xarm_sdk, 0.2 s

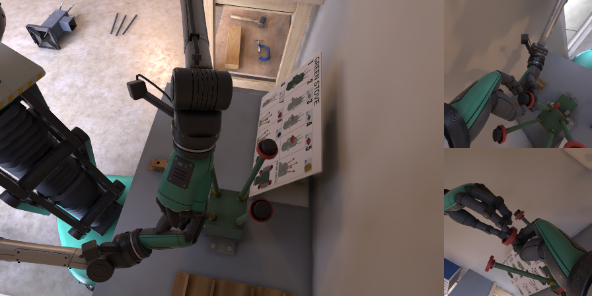R 493 113 347, -8 98 18, 99 6 8, 0, tips 17 47 121, 23 53 125, 6 44 122, -10 43 56, -22 42 51. L 499 87 405, 8 18 -98, -11 98 17, 31, tips 15 -24 124, 24 -70 125, 6 -70 126, -10 -40 65, -21 -39 59. Base. Camera 633 -29 883, -26 42 -87, 84 55 2
right.set_servo_cartesian([493.4, 113.0, 346.7, 24.1, -78.6, -110.0])
right.set_gripper_position(0)
right.move_thumb(16.8, 47.5, 121.4)
right.move_index(22.7, 53.1, 125.1)
right.move_middle(6.2, 44.3, 122.1)
right.move_ring(-10.0, 43.4, 55.6)
right.move_little(-21.8, 41.6, 51.0)
left.set_servo_cartesian([498.7, 87.2, 404.9, 170.1, 5.5, -174.7])
left.set_gripper_position(273)
left.move_thumb(14.9, -23.8, 124.4)
left.move_index(24.0, -69.6, 125.4)
left.move_middle(6.2, -69.6, 125.5)
left.move_ring(-9.9, -40.5, 64.9)
left.move_little(-21.3, -38.9, 58.6)
base.move(0.0, 0.0, 0.0)

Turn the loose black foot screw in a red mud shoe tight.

right.set_servo_cartesian([496.2, 103.7, 344.5, 22.9, -78.6, -109.2])
right.move_thumb(21.2, 79.6, 100.3)
right.move_index(18.3, 28.2, 111.1)
right.move_middle(4.2, 35.4, 117.0)
right.move_ring(-10.2, 43.7, 55.3)
right.move_little(-21.1, 40.8, 51.8)
left.set_servo_cartesian([497.8, 85.6, 404.6, 172.3, 8.7, -155.4])
left.set_gripper_position(274)
left.move_thumb(15.1, -23.8, 124.5)
left.move_index(24.0, -69.5, 125.4)
left.move_middle(6.3, -69.5, 125.6)
left.move_ring(-10.0, -40.8, 65.2)
left.move_little(-21.4, -39.1, 59.9)
